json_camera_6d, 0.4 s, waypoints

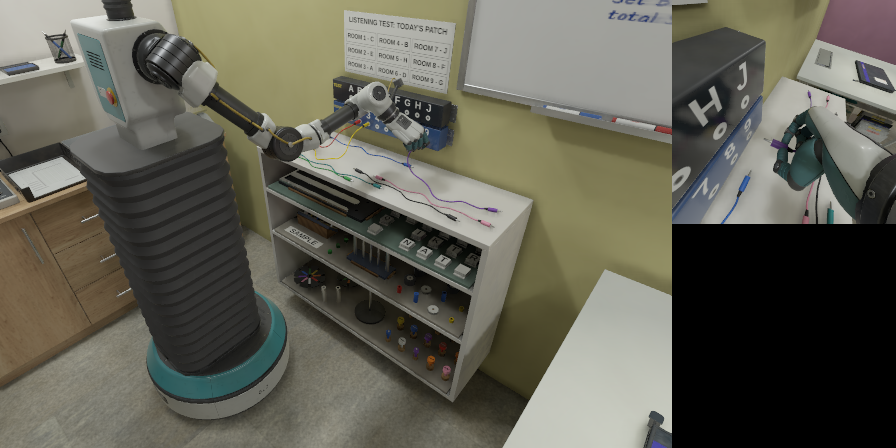R 256 -242 1330, 30 55 78, 76 37 -54, 0, tips 19 35 106, 19 56 108, 6 46 62, -10 43 55, -22 42 51. Base. Camera 1549, -3 -81 -58
{"arm": {"position": [0.256, -0.242, 1.330], "rotation": [0.585, -0.752, 0.304, 0.755, 0.368, -0.543], "gripper": 0.000, "thumb": [0.019, 0.035, 0.106], "index": [0.019, 0.056, 0.108], "middle": [0.006, 0.046, 0.062], "ring": [-0.010, 0.043, 0.055], "little": [-0.022, 0.042, 0.051]}, "base": [0.000, 0.000, 0.000]}

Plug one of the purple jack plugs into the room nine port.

{"arm": {"position": [0.259, -0.243, 1.335], "rotation": [0.604, -0.744, 0.286, 0.735, 0.381, -0.561], "gripper": 0.000, "thumb": [0.020, 0.044, 0.102], "index": [0.020, 0.048, 0.104], "middle": [0.006, 0.046, 0.062], "ring": [-0.010, 0.043, 0.055], "little": [-0.021, 0.041, 0.051]}, "base": [0.000, 0.000, 0.000]}
